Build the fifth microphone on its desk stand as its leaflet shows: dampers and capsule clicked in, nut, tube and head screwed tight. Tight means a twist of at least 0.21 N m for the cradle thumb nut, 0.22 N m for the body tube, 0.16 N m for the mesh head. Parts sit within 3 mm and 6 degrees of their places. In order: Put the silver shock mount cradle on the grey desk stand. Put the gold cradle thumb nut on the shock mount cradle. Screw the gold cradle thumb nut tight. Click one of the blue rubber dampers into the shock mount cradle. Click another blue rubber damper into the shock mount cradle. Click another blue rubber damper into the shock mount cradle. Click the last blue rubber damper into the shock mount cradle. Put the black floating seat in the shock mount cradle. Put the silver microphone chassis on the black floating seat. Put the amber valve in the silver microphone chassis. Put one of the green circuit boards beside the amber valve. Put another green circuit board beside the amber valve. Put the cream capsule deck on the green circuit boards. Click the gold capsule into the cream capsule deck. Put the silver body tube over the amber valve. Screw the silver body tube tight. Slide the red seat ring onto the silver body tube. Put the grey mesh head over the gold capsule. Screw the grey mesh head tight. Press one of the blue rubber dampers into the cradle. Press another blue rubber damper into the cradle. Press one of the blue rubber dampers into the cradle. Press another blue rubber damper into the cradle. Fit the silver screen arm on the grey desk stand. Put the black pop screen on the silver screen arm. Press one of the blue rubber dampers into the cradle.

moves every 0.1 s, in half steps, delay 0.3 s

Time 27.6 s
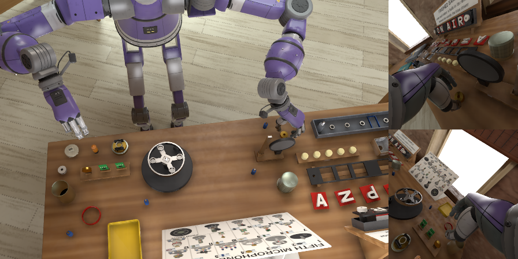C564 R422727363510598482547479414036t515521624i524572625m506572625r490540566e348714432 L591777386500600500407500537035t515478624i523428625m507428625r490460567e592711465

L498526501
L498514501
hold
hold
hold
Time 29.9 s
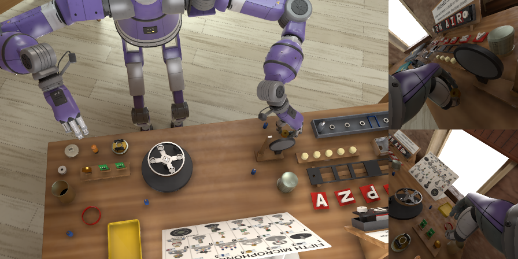C564 R422727363510598482547479414036t515521624i524572625m506572625r490540566e348714432 L590779386500600501407500536021t515471624i524435625m506436625r490460561e591712464

L381472465500492500500t501483495i499507498m500509497
L378476464500492500500i499508498
L376480465502492499500r500499499e442510393
L378480464503490501500e438480395
L380478463500490500500e425454393
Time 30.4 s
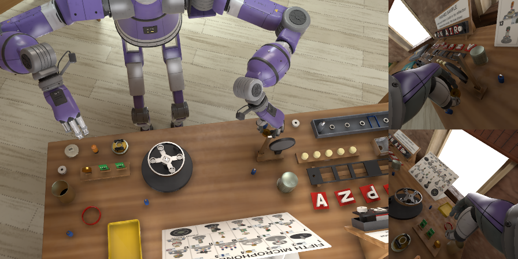C564 R422727363510598482547479414036t515521624i524572625m506572625r490540566e348714432 L564766378500600500405500531020t515471624i524436625m506436626r490459557e584714444

L378478464500490500500e418438399
L376478465500490500500e405430406
L378478464500490500500e396428418
L381478465500492500500e387424432
L381478465501492502500e375422443
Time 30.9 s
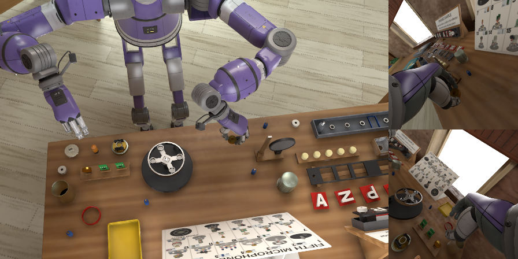C564 R422727363510598482547479414036t515521624i524572625m506572625r490540566e348714432 L536761370500600500403500523020t515471624i524436625m506436626r490458556e569707422

L381478465501492502500e370440455
L383482466498494501500e376474465
L386488467498494501500e384498475
L406500474
L436512483500498500500
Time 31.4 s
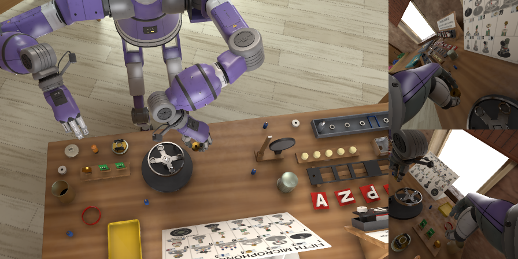C564 R422727363510598482547479414036t515521624i524572625m506572625r490540566e348714432 L502755359500600501401500514020t515471624i524436625m506436626r490458556e533688403

L467516490e468526495
L486510496
hold
L500500500498500501500
hold
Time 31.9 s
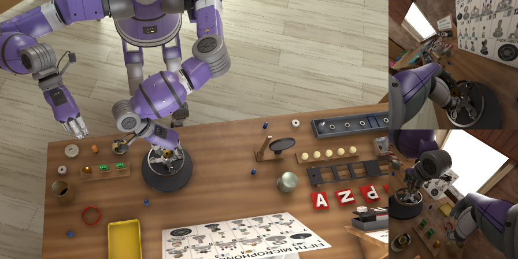C564 R422727363510598482547479414036t515521624i524572625m506572625r490540566e348714432 L484756354501600501401501511020t515471624i524436625m506436626r490458556e517692400

hold
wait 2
L500502500
L500506500
L500510500e502512499
L500512500e501518497
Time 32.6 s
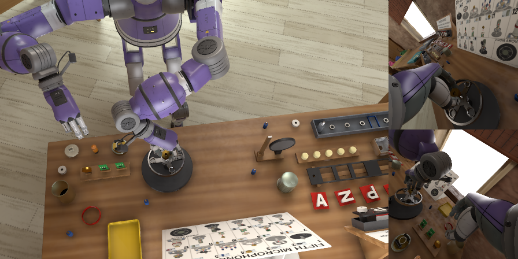C564 R422727363510598482547479414036t515521624i524572625m506572625r490540566e348714432 L484756354500600500401500511020t515471624i524436625m506436626r490458556e517693400

L500512500e501520497
L499512498
L499512498
L500512500
L500512500
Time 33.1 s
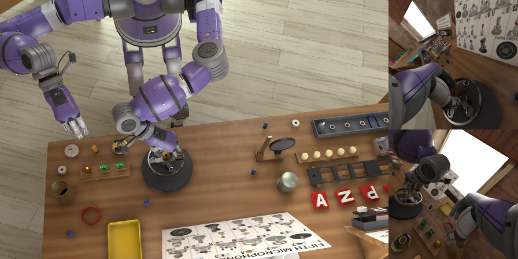C564 R422727363510598482547479414036t515521624i524572625m506572625r490540566e348714432 L484759354500600500401500511020t515471624i524436625m506436626r490458556e517696399

L500512500
L500512500
hold
L500500500
hold
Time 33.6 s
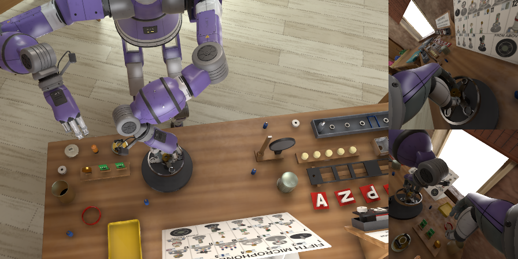C564 R422727363510598482547479414036t515521624i524572625m506572625r490540566e348714432 L484762354500600500401500511020t515471624i524436625m506436625r490458556e517698399

L500500500
hold
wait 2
L500500500500546500500
L502500499500594500500t500485495i498507498r500499500e568468508
L502500499500618500500
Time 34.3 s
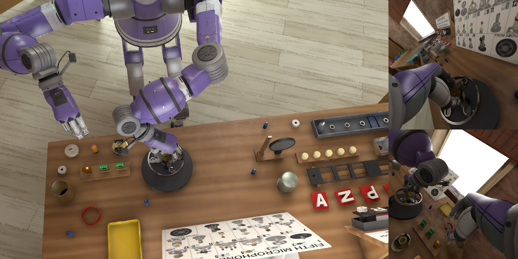C564 R422727363510598482547479414036t515521624i524572625m506572625r490540566e348714432 L484762354500600500401500511020t515471624i524436625m506436625r490458556e517698399

L502502499500618500500e594468522
L500502500500618500500t500485496i499506498m500508497
L500500500501618502500m500507497e599482535
L500500500501618502500
L500500500501614502500e580496538
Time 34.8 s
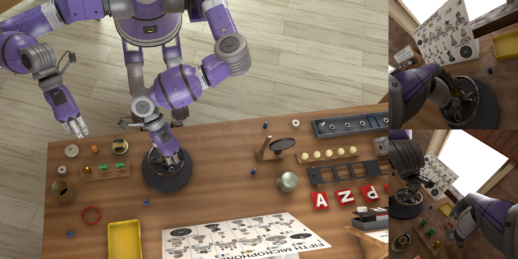C564 R422727363510598482547479414036t515521624i524572625m506572625r490540566e348714432 L484762354501600500451501587020t515472624i523436625m506437625r490457556e538691404

L500502500500604500500
L500502500501592502500e538486523
L500502500501582502500
L500500500499574503500
L499500498499568503500
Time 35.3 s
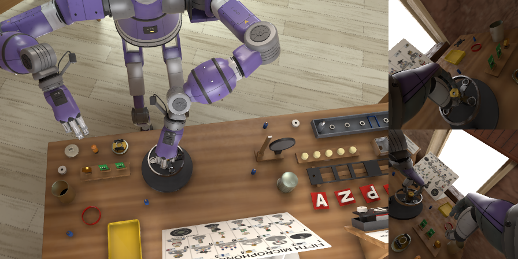C564 R422727363510598482547479414036t515521624i524572625m506572625r490540566e348714432 L484762354501600500536500593020t515471624i523436625m506436625r490457556e554689411

L499500498500566500500e513560500
L499500498500572500500e506592494
L499500498500582500500e490614490
L499500498500590500500e462602480
L502502499500600500500
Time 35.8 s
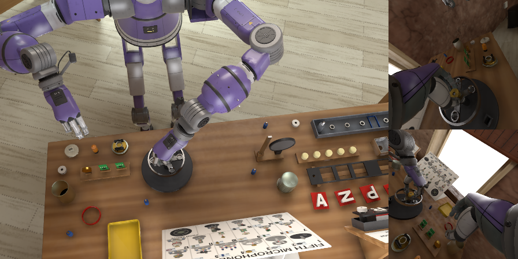C564 R422727363510598482547479414036t515521624i524572625m506572625r490540566e348713432 L484762354500600500584500554020t515472624i523436625m506437625r490457556e558693413

L500502500500614500500
L499502498500618500500
L498502501502614499500t498486496e357480455
L498500501501576497500
hold
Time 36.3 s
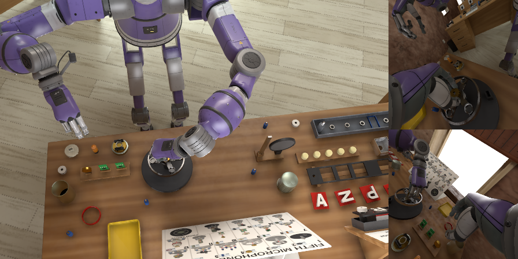C564 R422727363510598482547479414036t515521624i524572625m506572625r490540566e348714432 L484762354499600500595501469020t516471624i523436625m506437625r490457556e547713407

L498500501501508497500
hold
hold
L500500500499500498500t498489497i499505499m500505498
Lt499496499i500502500m500502499
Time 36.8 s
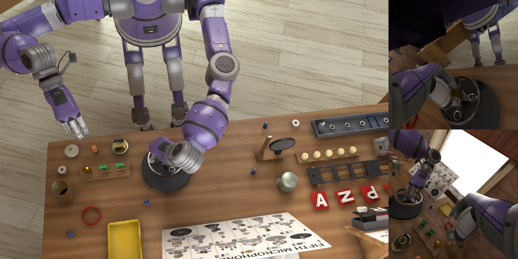C564 R422727363510598482547479414036t515521624i524572625m506572625r490540566e348714432 L484762354499600500573501431020t516471624i523436625m506437625r490457556e526710401

Lt500501500i500499500m500499500
Lt500501500m500499500
Lt500502500i500498500m500498500
Lt500502500i500498500m500498500
Lt500503500i500497500m500497500
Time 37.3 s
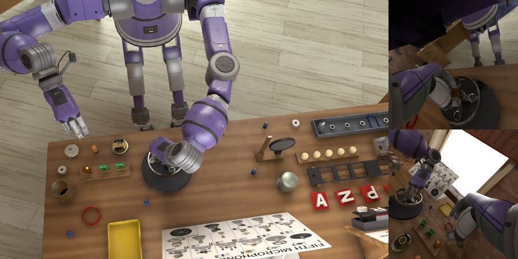C564 R422727363510598482547479414036t515521624i524572625m506572625r490540566e348714432 L484762354499600500573500431023t516473625i523435625m506436625r490457556e527710401

Lm500497500r500500501
Lm500497500r500502505
Lt499500500r500501505
Li500499500r500501505
Lr500501505
L500500500500492500500
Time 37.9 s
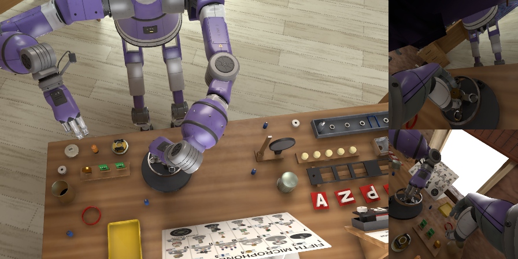C564 R422727363510598482547479414036t515521624i524572625m506572625r490540566e348714432 L484762354500600500573500431030t516476625i523431625m506431625r490457558e526710401

L500502500500456500500r500501503
L502502499499416498500e612508530
L504500500500390500500
L503498501499382503500e620494548
L501498502499390503500e596474546
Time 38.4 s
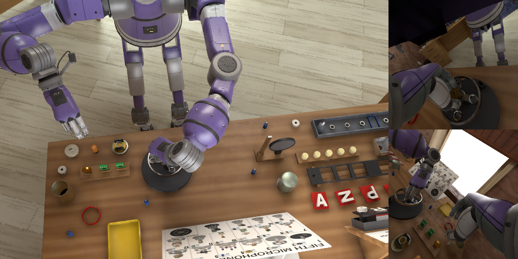C564 R422727363510598482547479414036t515521624i524572625m506572625r490540566e348714432 L483762354501600500585500447031t515476625i523430625m506431625r490460565e538711403

L499498503499402503500
L498498501499410503500e543450524
L498498501499416503500
L500498500499420503500e515466510
L501500502501418502500e504494503
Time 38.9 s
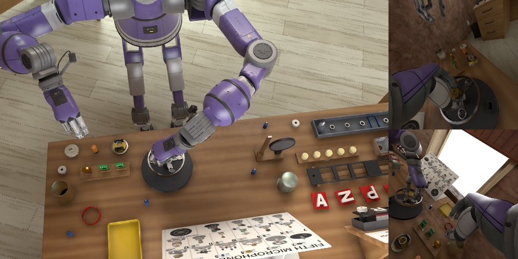C564 R422727363510598482547479414036t515521624i524572625m506572625r490540566e348714432 L484762354501600500593499537031t515476625i523430625m506431625r490460566e559704413

L500500500500414500500
L499500498500408500500
L499500498500400500500
L497500499500388500500e433506461
L499500498499378498500
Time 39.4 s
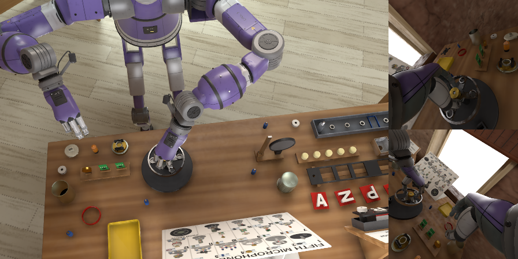C564 R422727363510598482547479414036t515521624i524572625m506572625r490540566e348714432 L484762354500600501543499590031t515476625i523430625m506431625r490460566e558701413

L499500498499374498500e398508455
L500500500501378497500
L499500503501378497500e390500469
L499502503504378498500e390476478
L498500501501380497500
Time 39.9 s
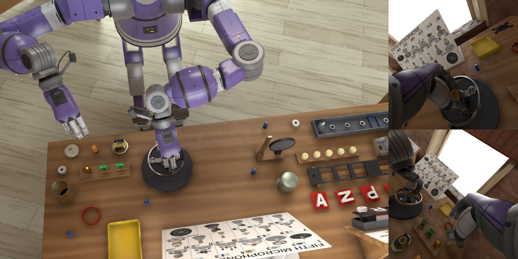C564 R422727363510598482547479414036t515521624i524572625m506572625r490540566e348714432 L484762354499600500446499584031t515476625i523430625m506431625r490460566e538704403

L499498503501410497500
L500502504502454499500
hold
L500500500
hold
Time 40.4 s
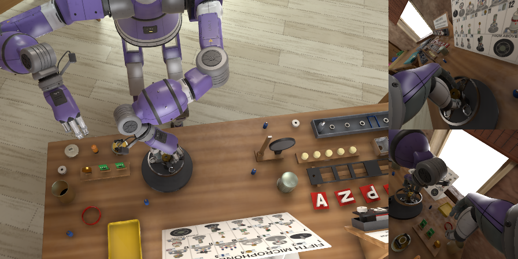C564 R422727363510598482547479414036t515521624i524572625m506572625r490540566e348714432 L484762354500600500400500509031t515476625i523430625m506431625r490460566e518703399

hold
hold
Lt500499500
Lt500494500i500504500m500505500
hold
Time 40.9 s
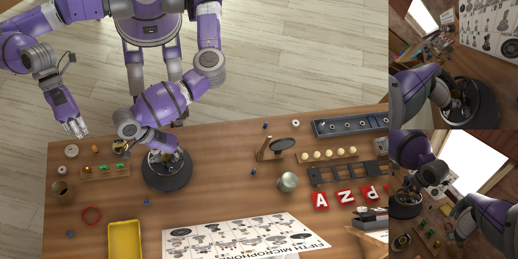C564 R422727363510598482547479414036t515521624i524572625m506572625r490540566e348714432 L484762354500600500400500504031t515476625i523430625m506431625r490460566e517704399

Lt500497500i500504500m500505500
L500498500t500500499i500504500m500505500
L500498500500502500500i500504500m501500500
Li500504500m500499500
L497500499t501493499i500501500m500503499
L497500499500508500500t501488498i499503499m499506498r500500497e502490499
L499500498500548500500t501492499i499502499m500504499e528464501
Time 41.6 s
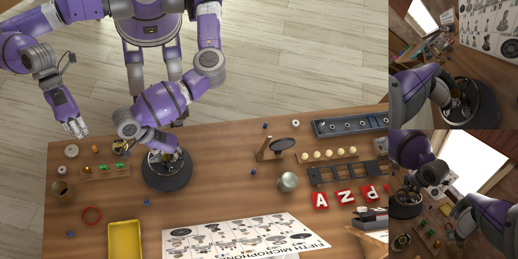C564 R422727363510598482547479414036t515521624i524572625m506572625r490540566e348714432 L484762354500600500400500505024t515474624i524436626m507435626r490460566e517704399

L501500497500592500500t501493498i499504498m500505498r500500497
L502500499500616500500t501492498m500506498r500500497
L500500500500620500500t501490498i500504499
L500500500500618500500t500488497i500504499m500506498r500500497
L500500500501618502500t500486497i499505499m500506498r500499497e598486533
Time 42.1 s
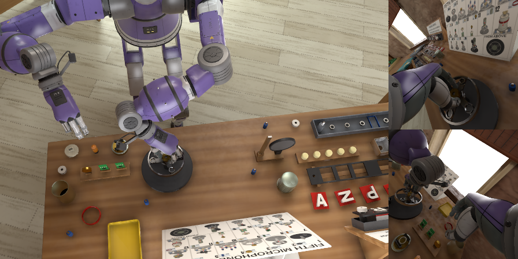C564 R422727363510598482547479414036t515521624i524572625m506572625r490540566e348714432 L483762354500600500407500536021t515472624i523436625m506435626r490460563e523698400

L502500499501620502500t500486496m500507497
L502500499501618502500r500499498e587496542
L502500499498606501500r500499498
L502500499499596503500t499487496i500506498e545492528
L501500497501586502500
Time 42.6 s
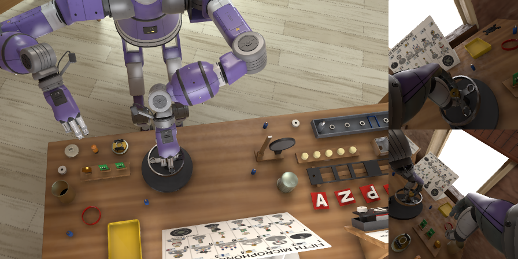C564 R422727363510598482547479414036t515521624i524572625m506572625r490540566e348714432 L483762354500600501487499599020t516472624i523436625m506436625r490459558e548694407

L501500497501580502500
L501500497501574502500
L498498496501574502500e504552498
L498498496500578500500e494586494
L499500498500584500500e474600487
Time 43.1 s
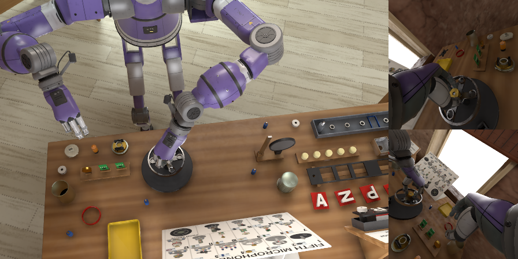C564 R422727363510598482547479414036t515521624i524572625m506572625r490540566e348714432 L484762354501600500566499575020t516471624i524437625m506436625r490458556e559693413

L501500497501592502500
L501500497503606501500
L499500498502616499500
L499500498502622499500t497487497r500499499
L498500501502604499500e370480462
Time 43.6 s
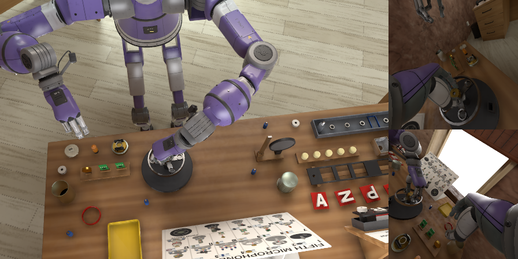C564 R422727363510598482547479414036t515521624i524572625m506572625r490540566e348714432 L484762354500600499600500504020t517471624i524436625m506437625r490458556e550712409

L498498501502558499500
hold
hold
L498500501502500499500t496488496i498507498
hold
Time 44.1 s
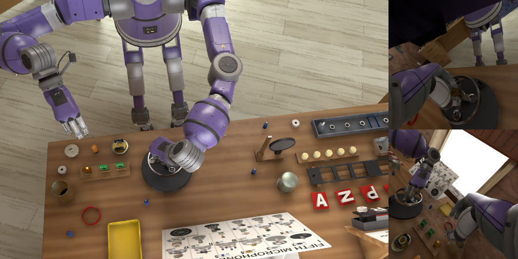C564 R422727363510598482547479414036t515521624i524572625m506572625r490540566e348714432 L484762354500600499573500432020t516471624i524436625m506436625r490457555e527710401

hold
Lt498492498i499504499m500504498
Lt500499500i500501500m500501500
Lt500501500i500499500m500499500
L497500499502490499500t500501500i500498500m500499500
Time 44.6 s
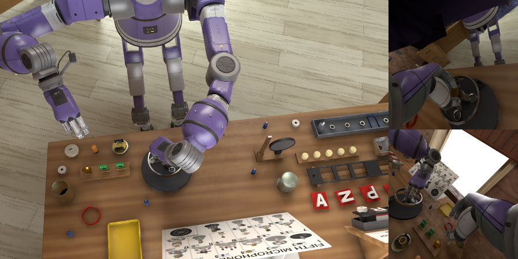C564 R422727363510598482547479414036t515521624i524572625m506572625r490540566e348714432 L484762354500600500573500432021t515471624i524436625m506436625r490457555e527710401

L499500498502450499500t500502500i500498500m500498500
L502502499500408500500t500502500i500498500m500497500e618512533
L504500503500386500500t500503500i500497500m500497500
L502498504501380502500t500502500i500498500
L499498503499388503500e592476543
L498498501499402503500m500499500r500502504e567454534
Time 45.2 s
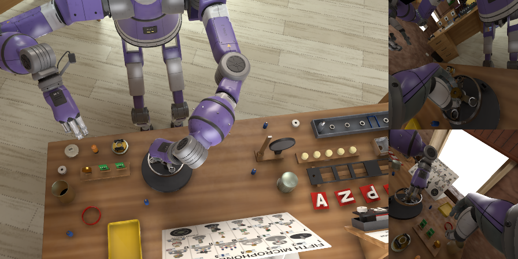C564 R422727363510598482547479414036t515521624i524572625m506572625r490540566e348714432 L484762353501600499594499467027t516474624i524432625m506433625r490457555e545712406

L499500503499408503500m500499500r500501505
L499500503499414503500r500500506
L499500503499420503500r500501506e511486508
L500500500501416502500
L499500498501410502500t499500500r500502504
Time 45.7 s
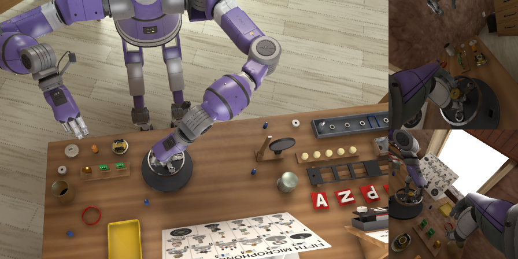C564 R422727363510598482547479414036t515521624i524572625m506572625r490540566e348714432 L484762354501600500588499548030t516476624i524431625m506431625r490458559e559705413

L499500498500406500500
L499500498499396498500r500500501
L499500498499386498500
L499498498499380498500e410508456
L500500500500378500500
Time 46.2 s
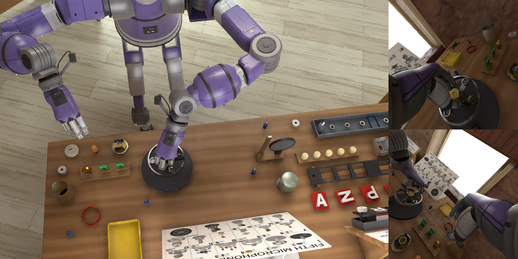C564 R422727363510598482547479414036t515521624i524572625m506572625r490540566e348714432 L484762354500600501530499595030t515476624i524431625m506431625r490460566e558703412

L500500500501378497500e391508464
L499504503503380496500e392482473
L499500503503378496500e386462478
L500496500501380497500
L498498501501416497500e429504495
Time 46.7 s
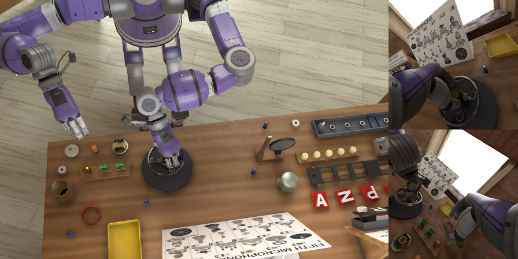C564 R422727363510598482547479414036t515521624i524572625m506572625r490540566e348714432 L484762354499600500434499575031t515476624i524431625m506431625r490460566e537706402

L499502503502464499500
hold
L501500502500500500500
hold
L500500500
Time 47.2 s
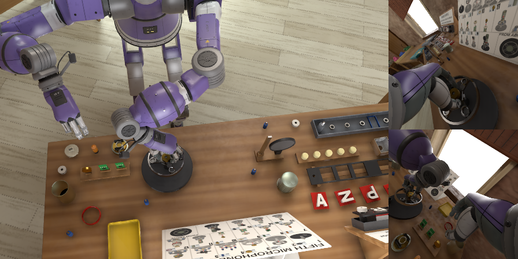C564 R422727363510598482547479414036t515521624i524572625m506572625r490540566e348714432 L484762354500600500400500504031t515476624i524431625m506431625r490460566e516703399

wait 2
Lt500498500i500501500m500502500
Lt500495500i500504500m500505500
Lm500505500
L500500500500502500500t500495500i500504500m500505500
Lt500501500i500504500m500501500
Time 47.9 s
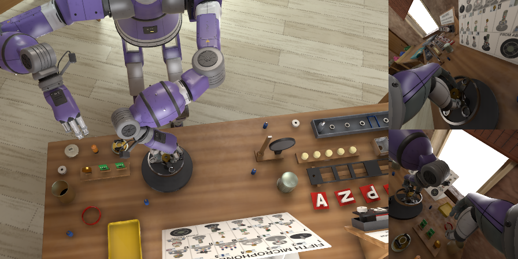C564 R422727363510598482547479414036t515521624i524572625m506572625r490540566e348714432 L484762354500600500400500504027t515474624i524432625m506433625r490460566e516703399

Lt500501500i500505500
L500502500t501495499i499501500m500503499
L500502500500508500500t501488497i499502499m500505498r500500498
L500500500500548500500t501487497i499502499m500506498r500500497e533468502
L502500499500592500500i499504498
L503500501500616500500i499505499m500506498r500500497e589458513
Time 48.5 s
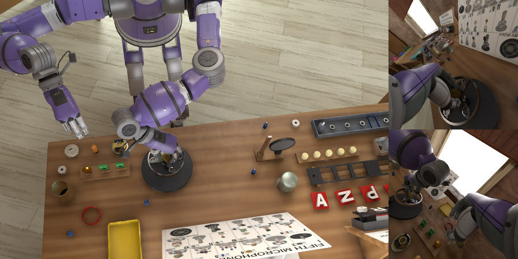C564 R422727363510598482547479414036t515521624i524572625m506572625r490540566e348714432 L484762354500600500400500506023t515473625i524436626m506435626r490460566e517703399

L502500499501620502500t500487497i499505499m500507498r500500497
L502500499500620500500t500485496
L502500499500620500500r500500497
L502500499500622500500i499505498e600490541
L502500499501618502500t499485496r500499497
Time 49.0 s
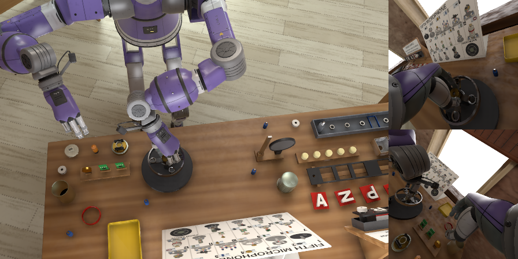C564 R422727363510598482547479414036t515521624i524572625m506572625r490540566e348714432 L484762354500600500438500578021t516472624i523436625m506436625r490460561e538695403

L502500499499606503500e568494538
L502502499499598503500
L502500499501588502500t498485496m500507497r500499499
L501500497501582502500
L501500497499574503500
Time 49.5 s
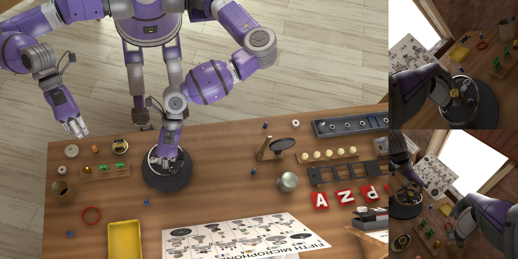C564 R422727363510598482547479414036t515521624i524572625m506572625r490540566e348714432 L484762354501600500533500594020t516471624i523436625m506436626r490459557e557693412

L501500497499572503500t498486496i500507498r500499499
L500500496498576501500e497580495
L500500496500582500500e476602486
L501500497501592502500
L501502497503604501500
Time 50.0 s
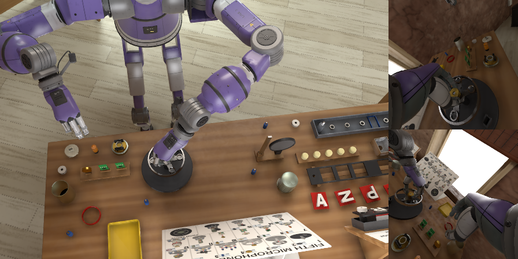C564 R422727363510598482547479414036t515521624i524572625m506572625r490540566e348714432 L484762354500600500586500551020t516471624i524436625m506436625r490457556e559701413

L501502497500614500500
L499502498500620500500
L500500500501608502500
L498500501503566501500e408482477
hold
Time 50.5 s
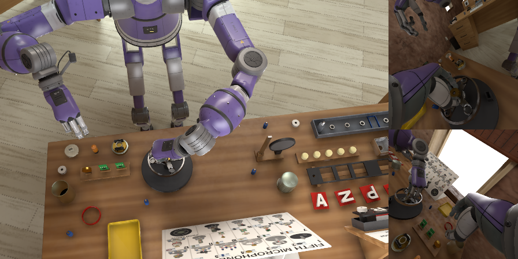C564 R422727363510598482547479414036t515521624i524572625m506572625r490540566e348714432 L484762354500600499597500475020t516471624i525436625m506436625r490457556e545712406

hold
hold
hold
Lt498488497i499505499
L500500500499500498500t499494499i499502500m500503499
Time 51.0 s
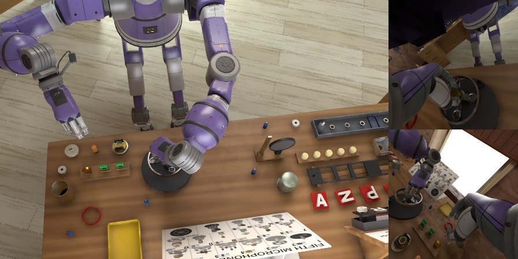C564 R422727363510598482547479414036t515521624i524572625m506572625r490540566e348714432 L484762354499600500573501431020t515471624i525436625m506436625r490457556e527710401

Lt500501500i500499500m500499500
L499500498500490500500
L499502498500450500500t500501500i500498500m500498500
L502502499500408500500t500502500i500498500m500498500
L503500501500386500500t500503500i500497500m500496500e633502548
L503498501499382503500
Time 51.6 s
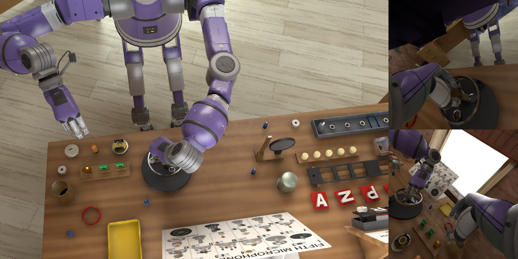C564 R422727363510598482547479414036t515521624i524572625m506572625r490540566e348714432 L484762354500600500574500433023t515473625i525435625m506434626r490457556e528710401

L499496503499390503500i500498500e593472545
L499498503499404503500i500499500r500502504
L500498500499410503500i499500500r500503506e540450524
L500500500499420503500i499500500r500502508
L498498501499422503500e505448504
